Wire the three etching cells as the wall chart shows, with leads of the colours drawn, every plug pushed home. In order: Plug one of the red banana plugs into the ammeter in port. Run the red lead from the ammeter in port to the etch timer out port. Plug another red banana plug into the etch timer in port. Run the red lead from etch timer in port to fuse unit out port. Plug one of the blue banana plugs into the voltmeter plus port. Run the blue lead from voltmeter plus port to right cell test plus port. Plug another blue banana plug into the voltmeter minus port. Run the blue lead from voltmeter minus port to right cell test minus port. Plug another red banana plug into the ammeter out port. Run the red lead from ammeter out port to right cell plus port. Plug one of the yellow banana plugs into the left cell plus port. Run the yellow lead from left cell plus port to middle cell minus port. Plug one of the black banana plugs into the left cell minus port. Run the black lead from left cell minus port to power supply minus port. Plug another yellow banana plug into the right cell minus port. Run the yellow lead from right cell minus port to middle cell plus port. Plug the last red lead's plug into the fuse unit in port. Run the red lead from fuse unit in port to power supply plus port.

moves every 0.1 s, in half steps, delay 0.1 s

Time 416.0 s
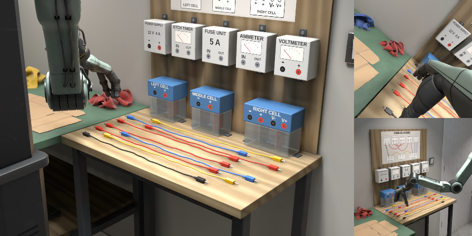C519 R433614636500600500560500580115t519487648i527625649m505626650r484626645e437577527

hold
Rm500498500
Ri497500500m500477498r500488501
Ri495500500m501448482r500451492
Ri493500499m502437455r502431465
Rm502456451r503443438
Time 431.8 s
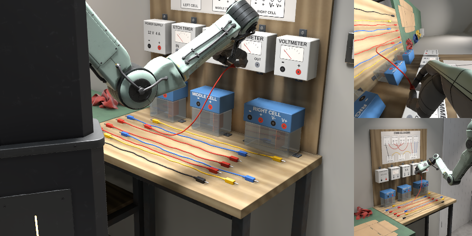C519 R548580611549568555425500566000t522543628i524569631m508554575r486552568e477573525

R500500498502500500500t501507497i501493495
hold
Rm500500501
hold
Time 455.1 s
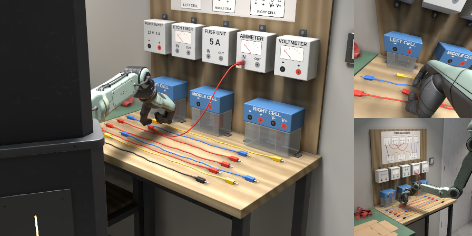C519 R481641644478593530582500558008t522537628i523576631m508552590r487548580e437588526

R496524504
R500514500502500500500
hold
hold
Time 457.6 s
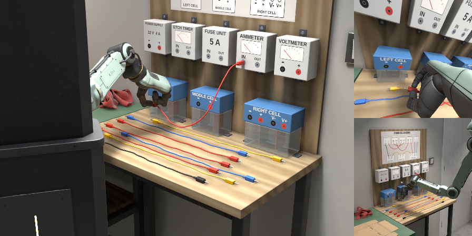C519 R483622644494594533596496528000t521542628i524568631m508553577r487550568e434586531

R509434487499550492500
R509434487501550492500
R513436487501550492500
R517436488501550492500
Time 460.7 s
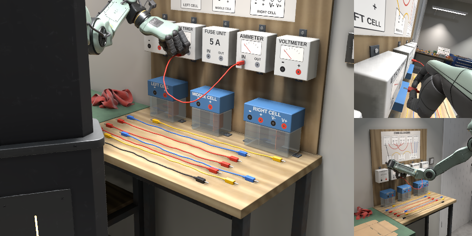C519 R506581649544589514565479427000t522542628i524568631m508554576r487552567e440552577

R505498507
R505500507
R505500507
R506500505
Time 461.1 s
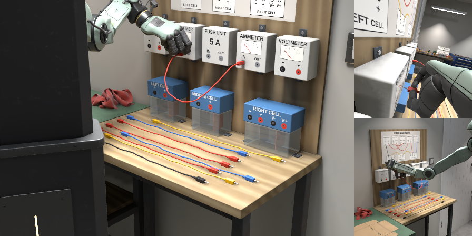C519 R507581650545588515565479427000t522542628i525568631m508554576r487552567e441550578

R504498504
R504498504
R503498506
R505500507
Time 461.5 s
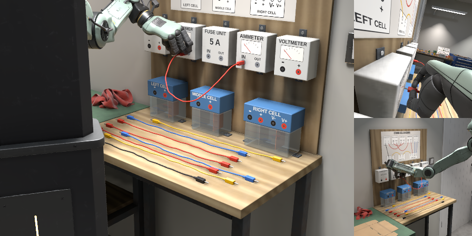C519 R508581651545588514565479426000t522542628i525568631m508554576r487552567e441548579

R507500509500500500500
R507500509
hold
hold
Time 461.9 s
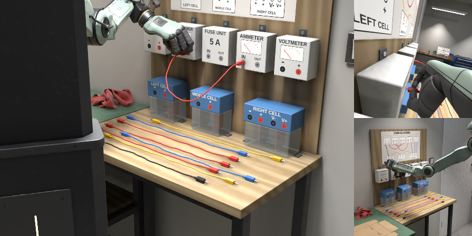C519 R509580652545588514564479426000t521542628i524568631m508554576r487552567e442546580

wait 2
R504500504t505520489i505479485
R505500507t506525485i506475480
Rt506526485i506474480
R507500509502500498500t507527484i507473479
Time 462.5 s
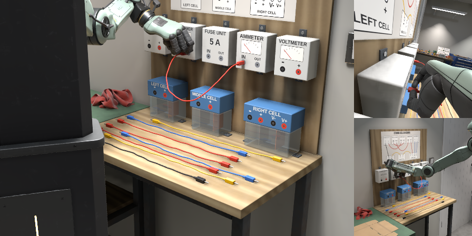C519 R509580652545588514564479426000t521542628i524568631m508554576r487552567e442546580

R509500511
R511500513
R513500515
R513502515502500498500
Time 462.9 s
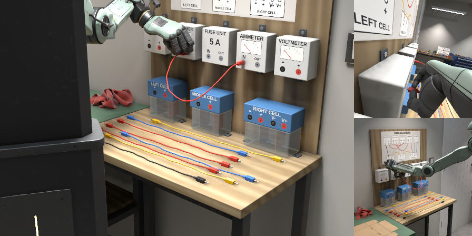C519 R509580653546588515564479426000t521542628i524568631m508554576r487552567e442545581

R513502515
R511500513
hold
R507500509
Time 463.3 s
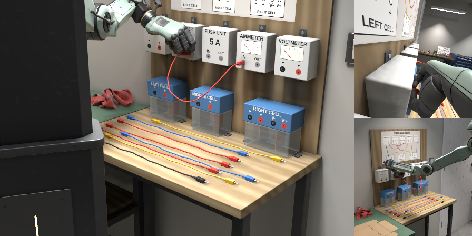C519 R511580654546587515564479426000t521542628i524568631m508554576r487552567e443543582

hold
hold
hold
R506500505t504515493i503485491
R504500502t500499500i500499500
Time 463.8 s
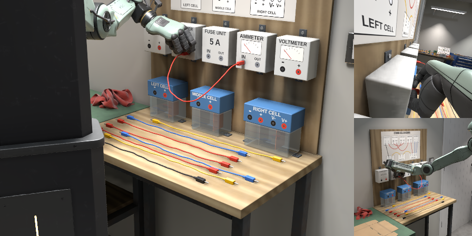C519 R511580654546587516564479426000t521542628i524568631m508554576r487552567e443543582

R502500502i499501500
R498498498
R481488488500498500500t500499500i499501500
R462478482500492502500t500499500i500502500
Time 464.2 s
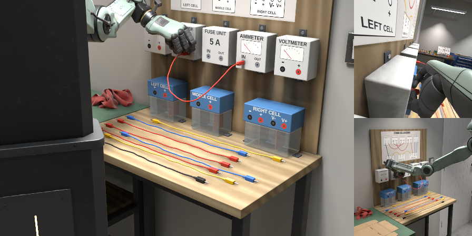C519 R510580654546587516564480426001t521541629i524569632m508554576r487552567e443544581

R446486481499484506500t500495500i499506500m500499502r500499502
R439500482497476508500t501492501i499509499m500499507r500498506
R439508482497472508500t501494500i499507499m500498509r500499506
R437524488499464510500t501498500m500499508r500499507
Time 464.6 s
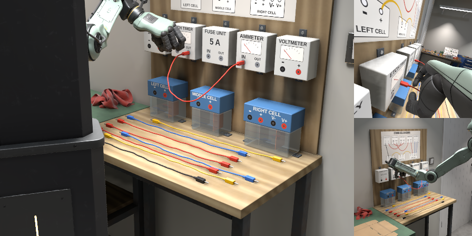C519 R498578650539589522575482436011t521535629i523577631m508553581r487550572e437556574

R431546491499456514500m500500506r500499506
R432566495496450516500m500501504r500498505
R440580502494448516500
R445592509496448516500
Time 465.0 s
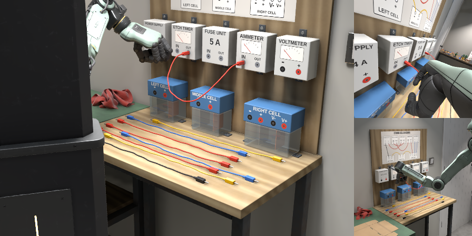C519 R483589649521593530594490466012t522534629i523579631m508552588r487549579e431570560

R449596511496448516500
R451600509499448514500m500500501
R449602507503448514500
R447600505505450515500
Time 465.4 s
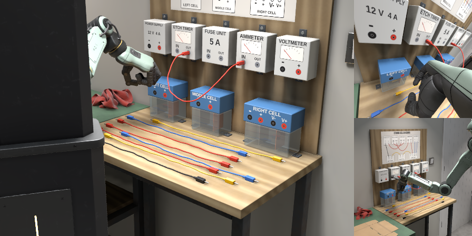C519 R470611651498595531600500506012t522534629i523579631m508553589r487548579e430579547

R451594503505456515500
R457586506505464513500
R463572508505474509500
R471556509503484506500
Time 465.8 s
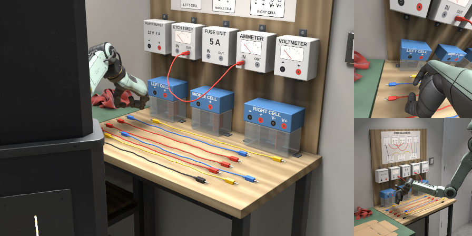C519 R459630652480593530593509536012t522534629i523579631m508553590r487548579e430585536

R477540510502490504500
R485522509
R496508504
hold
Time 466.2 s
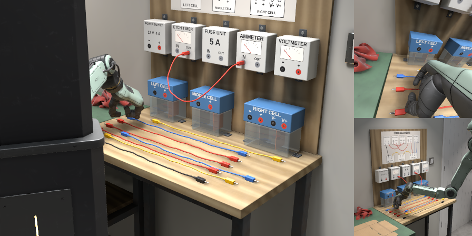C519 R454638654475592530590510542012t522534629i523579631m508553590r487548579e429585535

hold
R490508519
R480518538
R480528542
R485536535502502500500
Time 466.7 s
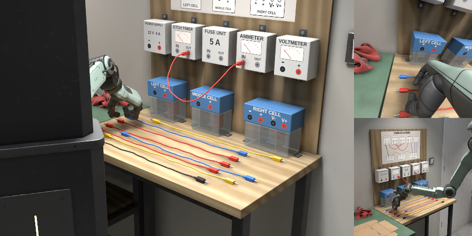C519 R452640658475592530590510542012t522534629i523579631m508553590r487548579e429583539

R492534519
R498524504
R500512498
hold
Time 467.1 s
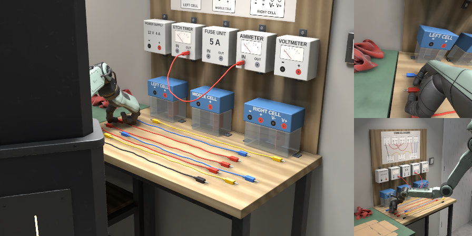C519 R450646663475592530590510542012t522534629i523578630m508553590r487548579e429581544

hold
Rt500503500i500497501
Rt500505500i500496501
Ri500496501
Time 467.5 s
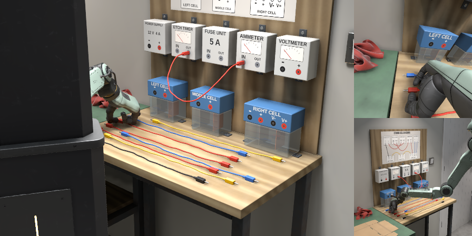C519 R450647663476592531590510542011t522535629i523578630m508553590r487548579e429581544

Ri500495500
Ri500495500
Rt500501500i500496501
Rt500502500i500496501
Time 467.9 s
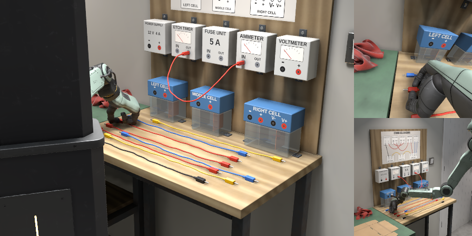C519 R450647663476592531590510542004t522539629i524572630m508553590r487548579e429581544

Rt500499499i500501500
Rt501506497i501495497m500500498r500500499
Rt502513493i503489493m500499496r500500496
Rt502517492i503485492
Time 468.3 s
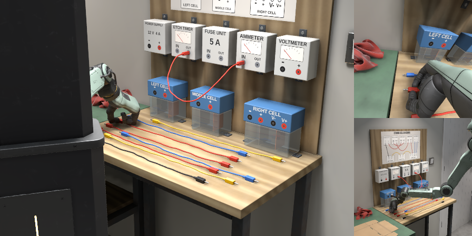C519 R450647663476592531590510542002t522540628i525569629m508553589r487548579e429581544

Rt501515493m500500496r500500496
R500498500t501516492i501485492m500500496r500500497
R500492500i501484492m500500496r500500497
R502474500498502500500t500512494i500487494m500500496r500501497
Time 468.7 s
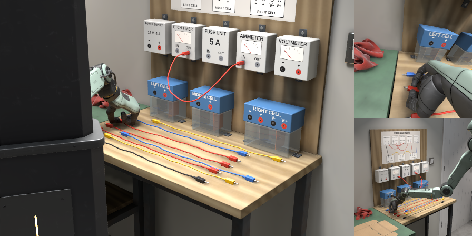C519 R450647663476592531590510542000t524542628i527568630m508552584r487548574e429581544

R506448499498506498500t500508496i500491495m500500496r500501497
R515424495499518494500i502492495m500500496r500501497
R525410488495534489500t501508496m500500497r500501497
R534406485493544487500t501510496i502490495m500501498
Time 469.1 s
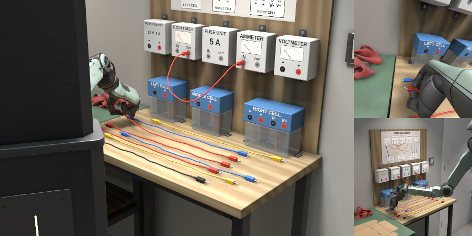C519 R452637662480593531593509535000t522542628i525568630m508552578r487550570e428581544

R538410484493548487500t502511495i502489494r500501498
R540420480493550487500t502513493i502487492m500502499r500502499
R540422478495550485500t502515492i503485491
R545424474497550486500t502517491i503484490
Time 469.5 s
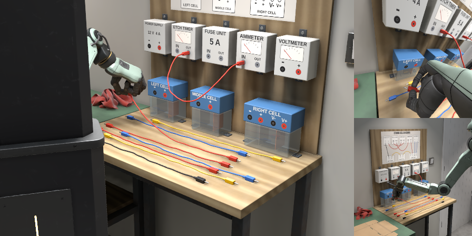C519 R461617658499595531600500501000t523542628i525568630m508553576r487551567e426577551

R547426472499550486500
R551426475500552484500
R558424480502552484500
R565426490502548484500
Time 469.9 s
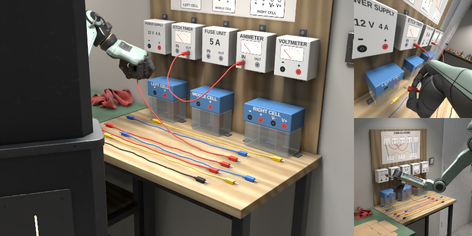C519 R472600652521594528593490463000t523542628i525568630m508554576r487552567e426571560

R572430501500546484500
R569440513499540488500
R560456520501528492500
R548472525501518494500
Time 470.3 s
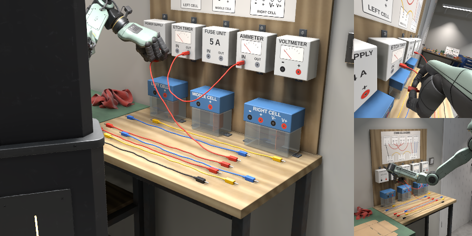C519 R486587651538591520576482437000t523542628i525568630m508554576r487552567e431557574

R532486523500508496500
R517494516500502498500
Rt502515493i503485491
Rt501510495i502489493m500500499r500500499
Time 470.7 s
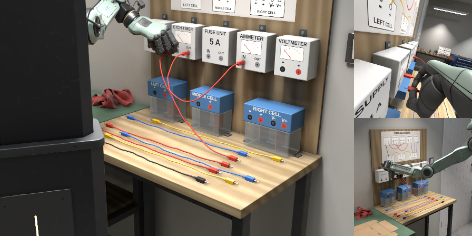C519 R495582656543589515567480429000t523542628i525568630m508554576r487552567e435545582

R500500500t501506497i502492495
hold
hold
Rr500500501
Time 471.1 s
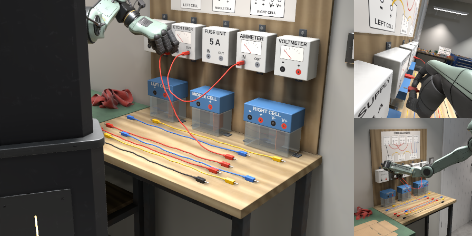C519 R496581657543589515567480429000t523542628i525568630m508554575r487552567e436545582

hold
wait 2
R502500500500502500500
R504498504500506498500
R505498507502506498500
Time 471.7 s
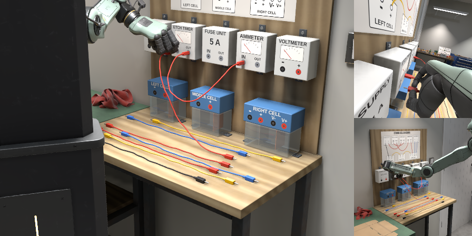C519 R496582657543589515567480429000t523542628i525568630m508554575r487552567e436545582

R505498507502504498500
R506500505
R505498507
R505498507
